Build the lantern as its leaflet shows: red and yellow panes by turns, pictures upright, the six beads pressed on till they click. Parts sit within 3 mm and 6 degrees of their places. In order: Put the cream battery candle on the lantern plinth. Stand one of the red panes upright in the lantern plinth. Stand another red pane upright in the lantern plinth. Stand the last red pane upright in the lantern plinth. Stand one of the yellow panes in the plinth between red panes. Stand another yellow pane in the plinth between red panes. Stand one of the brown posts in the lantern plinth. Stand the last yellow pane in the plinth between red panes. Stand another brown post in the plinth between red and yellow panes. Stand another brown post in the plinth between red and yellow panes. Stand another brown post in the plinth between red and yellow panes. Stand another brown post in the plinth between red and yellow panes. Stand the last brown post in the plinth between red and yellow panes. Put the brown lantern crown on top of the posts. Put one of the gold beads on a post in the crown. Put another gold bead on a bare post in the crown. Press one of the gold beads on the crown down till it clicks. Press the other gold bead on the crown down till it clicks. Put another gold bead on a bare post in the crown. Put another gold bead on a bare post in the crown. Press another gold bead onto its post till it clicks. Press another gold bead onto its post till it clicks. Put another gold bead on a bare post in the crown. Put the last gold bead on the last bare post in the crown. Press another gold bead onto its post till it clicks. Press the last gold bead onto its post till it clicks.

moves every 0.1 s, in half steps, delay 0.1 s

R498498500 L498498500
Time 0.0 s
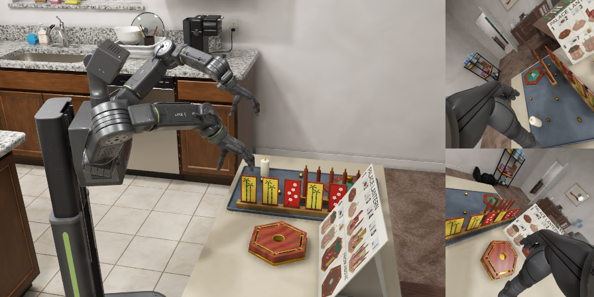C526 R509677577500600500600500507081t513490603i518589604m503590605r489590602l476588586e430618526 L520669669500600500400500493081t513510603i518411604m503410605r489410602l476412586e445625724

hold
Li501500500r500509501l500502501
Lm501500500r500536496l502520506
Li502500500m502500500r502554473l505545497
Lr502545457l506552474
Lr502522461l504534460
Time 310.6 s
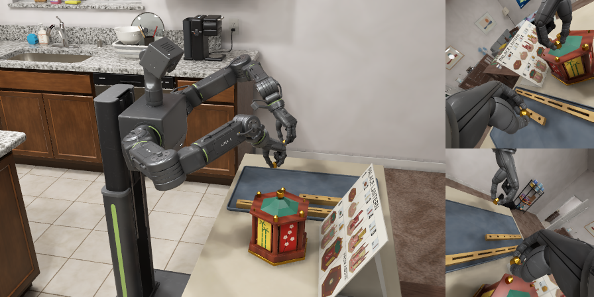C526 R539687593509599504589490544010t513528604i520552605m505550605r492535550l482534545e455660531 L553687638500600499428500570010t513472604i520449606m505450605r491465548l482465544e516644725

B487437501
B488441501
Rt499503499m500498499l501500501 B489446502
B491452501
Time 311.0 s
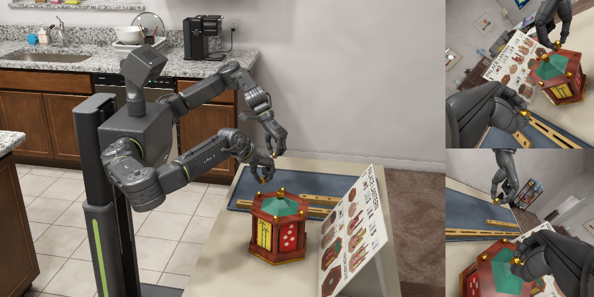C526 R529687571509599504589490544010t513528604i520552605m505550605r492535550l482534545e447660513 L543687617500600500428500569010t513472604i520449606m505450605r491465548l482465544e507644707

B492460501
B494468501
B496477501
B498487500
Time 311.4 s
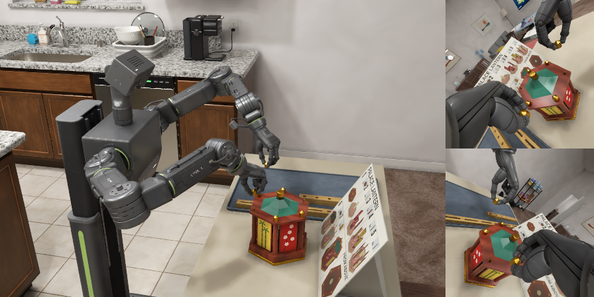C526 R522687555509599505589490545010t512528604i519552605m505550604r492535550l482534545e440660497 L536687601500600500428500569010t513472604i520449606m505450605r491465548l482465544e500644691

hold
hold
hold
hold
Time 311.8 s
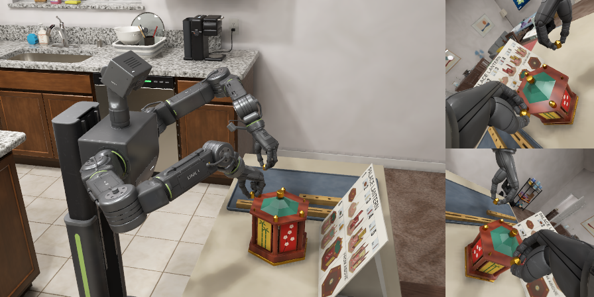C526 R521687553509599504589490545010t512528604i519552605m505550604r492535550l482534545e439660494 L535687599500600499428500569010t513472604i520449606m505450605r491465548l482465544e498644688

hold
Rt501503500
hold
Lt499494498m501503499
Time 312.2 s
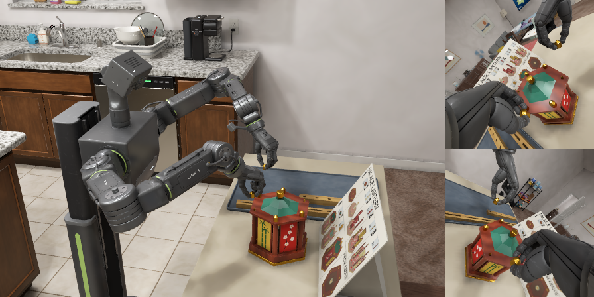C526 R521687552509599504589490545010t512528604i519552605m505550604r492535550l482534545e439660494 L534687598500600500428500569010t513472604i520449606m505450605r491465548l482465544e498644688

hold
hold
Rt501504499i500497499
hold
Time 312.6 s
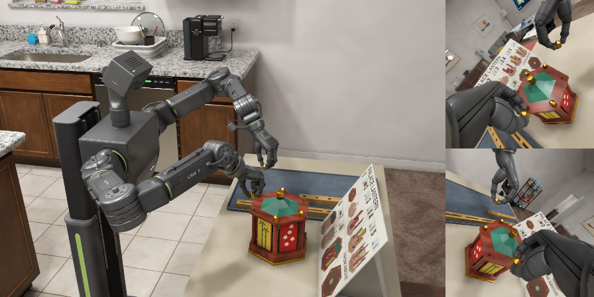C526 R521687552509599504589490545010t512528604i519552605m505550604r492535550l482534545e439660494 L534687598500600499428500569010t512472604i520450605m506449605r491465548l482465544e498644688

hold
R500510511502500499500 L509504495
R502526523503500501500 L522510485497500499500
R509550541507498502500 L546522468497500497500t501494499
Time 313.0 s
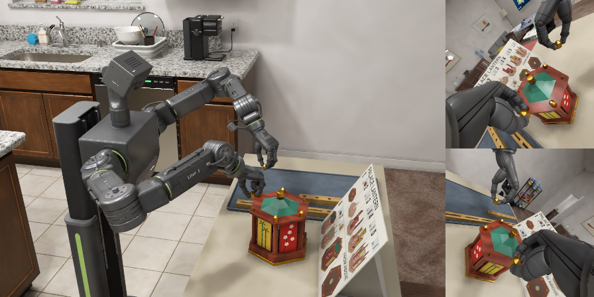C526 R521688553509599505589489545010t513528604i520551605m505550604r492535550l482534545e440660494 L535687598500600499428500569010t512472604i520450605m506449605r491465548l482465544e499644687

R513568557509498501500 L566530454494500496500
R513568557509498501500 L583538442493500494500
R509556548507500502500t500505499 L590542437491498493500e528538421
R502534529504500500500t500506498 L590542437491498493500e525540418
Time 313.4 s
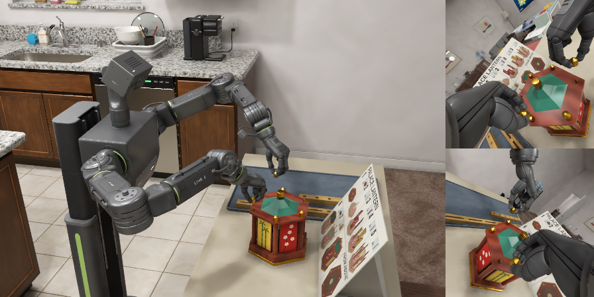C526 R523697561508599509589489545010t513528604i520551605m505550604r492535550l482534545e444664496 L545691591501600497428503569010t512472604i520450605m506450605r491465548l482465544e503648680

R499516515l500500499 L584540439491498493500e521544418
Rm500498499r500501499 L570534448e515540424
Ri499497499 L552526462495500493500e510536441
Rt501504499m500498500 L530516478e506526464
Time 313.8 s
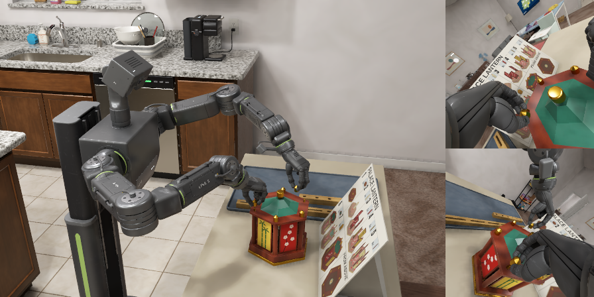C526 R524702564508599511589488545009t512529604i520551605m505550604r492535549l482534545e446665496 L561699579504600493427508568010t512472604i520450605m506450605r491465548l482465544e507656664

L514506491e502514482
Rr500500501l500500501
hold
Lt502494498
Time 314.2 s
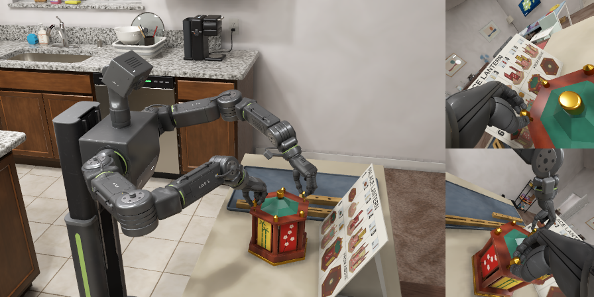C526 R524702564508599511589488545010t513528604i519551605m505549605r492535549l482534545e446665496 L564701577506600492428510568010t512472604i520450605m506450605r491465548l482465544e507657662

L499498503
hold
hold
hold
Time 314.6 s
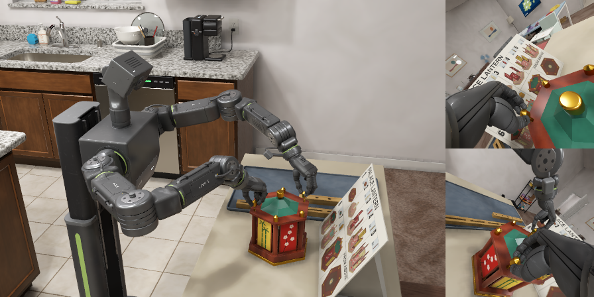C526 R524702564508599511589488545010t513528604i519551605m505549605r492535550l482534546e446665496 L565701577506599492428510568010t514472604i520450605m506450605r491465548l482465544e507657662

R499500503
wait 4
R497500503497500499500 L499502503501500502500
R495504504493500498500 L499506503504500505500
R495508504491500499500 L501510502505500507500
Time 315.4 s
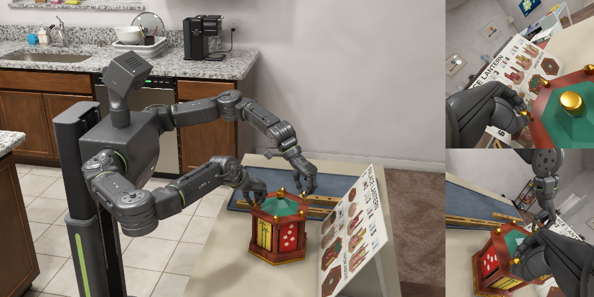C526 R524702564508599510589488545010t513528604i519551605m505549605r492535550l482534546e446665497 L565701577506600492428510568010t514472604i520450605m506450605r491465548l482465544e507658662

R497510503 L501512502
R497512503 L499512503
R497512503 L497512503
R497512503 L497512503
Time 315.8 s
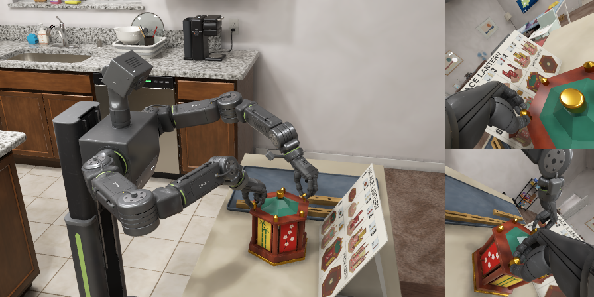C526 R524704564508599507589489545010t513528604i519551605m505549605r492535550l482534546e447665497 L565703577503600494427506568010t514472604i520450605m506450605r491465548l482465544e507659660

R499510503 L498512501
R498508501 L498510501t499494498m499502499
hold
hold
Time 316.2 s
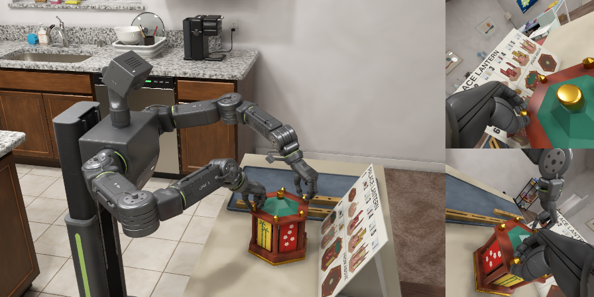C526 R524706565509599507589489545010t513528604i519551605m505549605r492535550l482534546e447666497 L565705577503600494427506568010t513472604i520450605m505450605r491465548l482465544e507660660

hold
R499498503
hold
Rt500502500i500499500 Lt500496499i500502499m500502499
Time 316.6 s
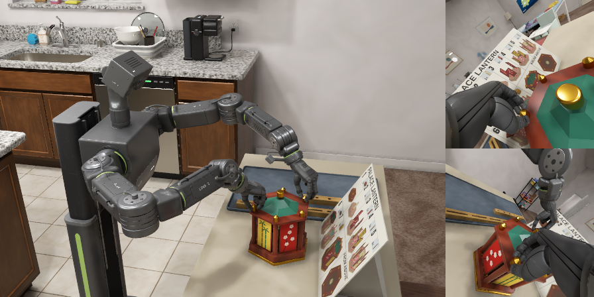C526 R524706565508599507589489545010t513528604i519551605m505549605r492535550l482534546e447667497 L565705577503600494427506568009t513472604i520450605m505450605r491465548l482465544e507660660

Rt500501500i500499500m500499500 Lt500499500i500501500m500501500
Rt500499500i500501500m500501500 Lt500501500i500499500m500499500
Rt500499500i500502500m500502500 Lt500502500i500498500m500498500
Rt500498500i500503500m500503500 Lt500502500i500498500m500497500
